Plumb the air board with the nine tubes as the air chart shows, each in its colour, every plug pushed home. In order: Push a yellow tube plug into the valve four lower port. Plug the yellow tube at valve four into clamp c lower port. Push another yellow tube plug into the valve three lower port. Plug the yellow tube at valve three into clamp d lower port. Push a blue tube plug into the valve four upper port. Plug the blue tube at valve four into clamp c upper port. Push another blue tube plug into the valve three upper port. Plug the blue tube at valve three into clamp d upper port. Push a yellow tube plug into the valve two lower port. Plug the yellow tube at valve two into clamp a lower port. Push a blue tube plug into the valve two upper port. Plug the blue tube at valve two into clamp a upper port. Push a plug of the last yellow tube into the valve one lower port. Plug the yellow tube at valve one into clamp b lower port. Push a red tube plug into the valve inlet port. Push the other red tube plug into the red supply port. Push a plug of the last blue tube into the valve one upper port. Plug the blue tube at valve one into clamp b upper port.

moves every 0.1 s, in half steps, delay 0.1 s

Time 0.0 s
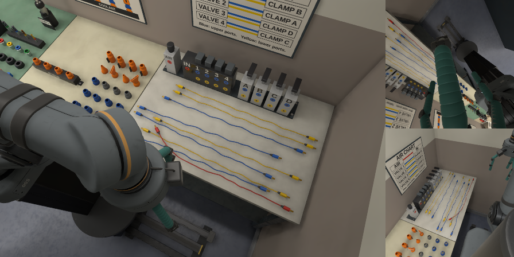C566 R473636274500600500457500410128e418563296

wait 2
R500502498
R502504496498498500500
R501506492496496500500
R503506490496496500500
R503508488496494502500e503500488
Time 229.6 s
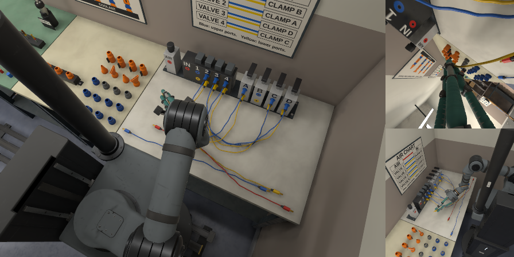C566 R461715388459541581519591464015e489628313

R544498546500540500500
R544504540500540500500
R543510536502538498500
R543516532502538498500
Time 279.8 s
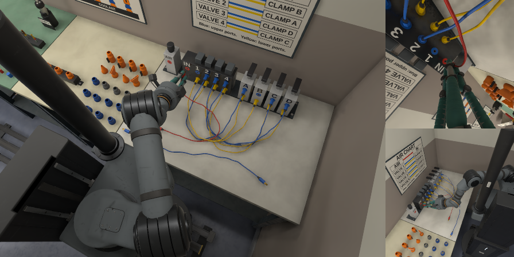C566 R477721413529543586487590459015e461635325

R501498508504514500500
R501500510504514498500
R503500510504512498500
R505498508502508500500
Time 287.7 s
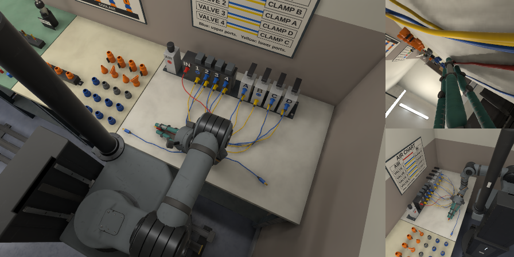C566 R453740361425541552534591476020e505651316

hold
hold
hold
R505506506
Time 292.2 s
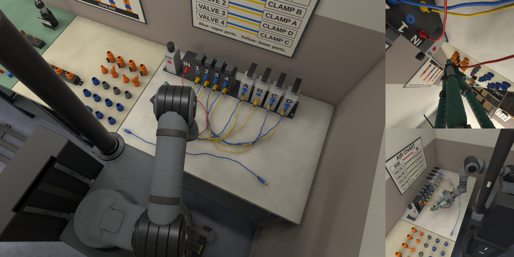C566 R462715398474543587512590459015e481625323

R499488558500540500500e423494515
R495490553500540498500e421498517
R492496545500540498500
R490500541500540500500
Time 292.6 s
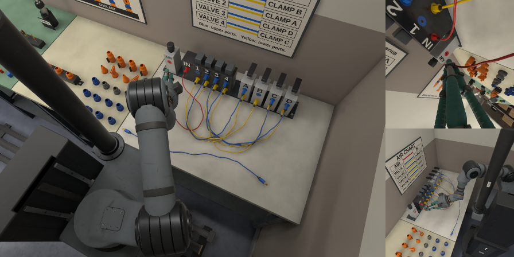C566 R462712410499543590500590457015e466624327

R487504537500540500500
R485506531500540498500
R482508524500540498500
R480510520500540500500
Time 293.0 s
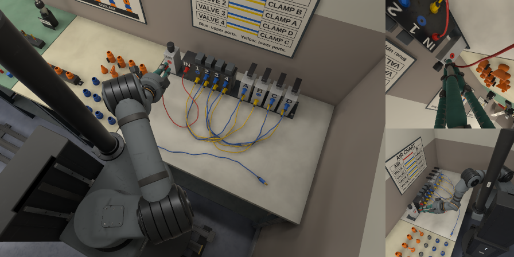C566 R460712418525543587488590459015e451627331

R481520516500536500500
R487532513500530498500
R497536514500520498500
R506532518500512500500
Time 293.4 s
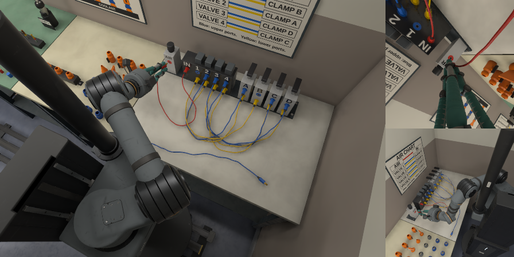C566 R456716422547543577477590463015e438634339

R507520513
hold
hold
hold
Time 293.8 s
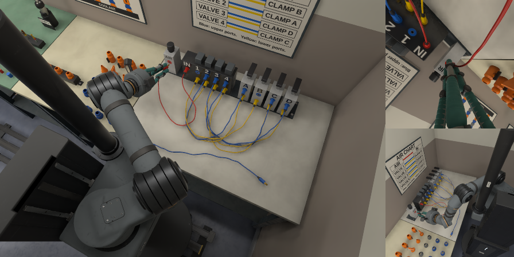C566 R457721424551543574476590464015e436639342

hold
hold
hold
R500500500
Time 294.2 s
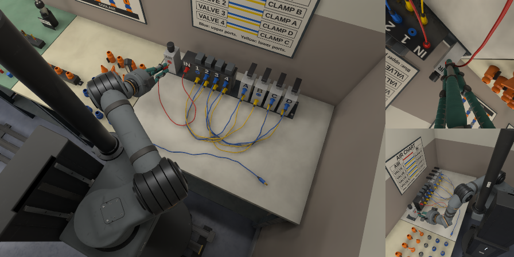C566 R457721424551543574476590464015e436639342

hold
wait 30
R502500502502492500500
R504500504502486498500
R504500504502486498500
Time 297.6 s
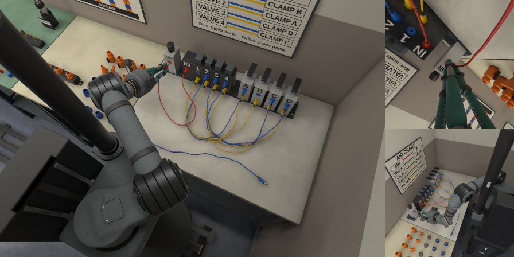C566 R457721425549543576477590464015e437639342

R503500506502488500500
R501500506502492500500
R503500506500494500500
R505500508
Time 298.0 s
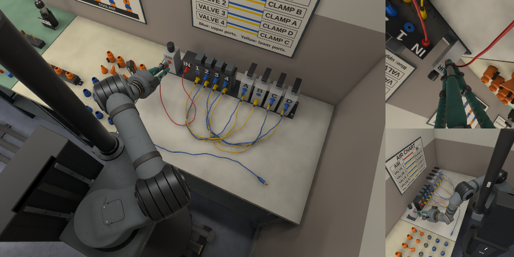C566 R458721426543541580481591464015e441639340

R509500509
R507500513
R505498516
R509498515
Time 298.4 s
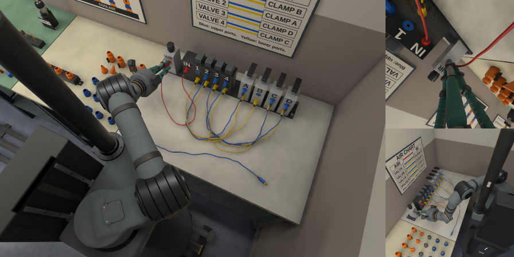C566 R459721428542542581481591463015e442639341

R510498517
R510498519
R512498521
R512498521
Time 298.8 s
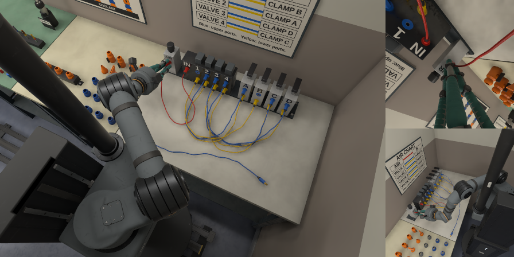C566 R460721429542543580481591462015e443639342

hold
R505498510
R503500506
R500500500
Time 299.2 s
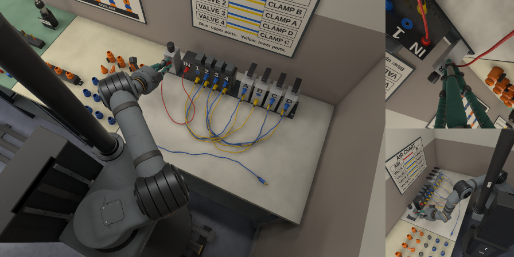C566 R460721430542543580481590462015e443639342

R498500496
hold
R498500496
hold
hold
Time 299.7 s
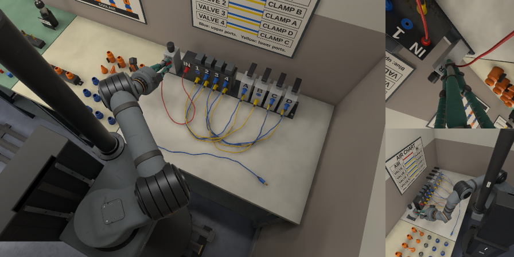C566 R460721430542541581481591463015e443640342

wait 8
R500500498500500500515
R500500498500500500512
hold
R500500500
hold
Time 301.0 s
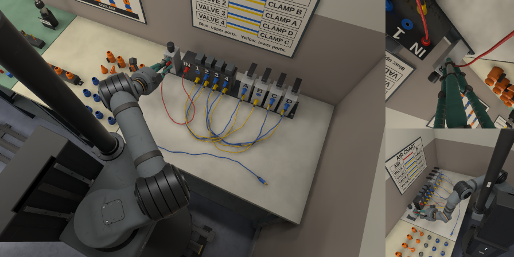C566 R460721429542541581481591463026e443640342

hold
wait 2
R495484492500498500500
R488466479500492500500
R481454464500482500500
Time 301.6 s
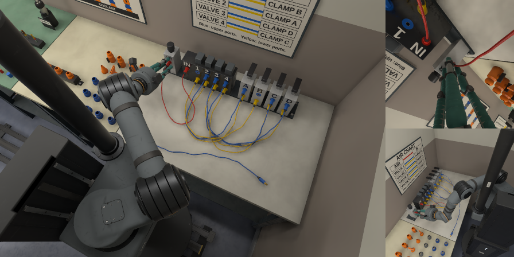C566 R460720429542541581481591463027e443639341

R480456454500474500500
R486474459500468500500
R493494468500464500500
R496506472498462500500e552482477
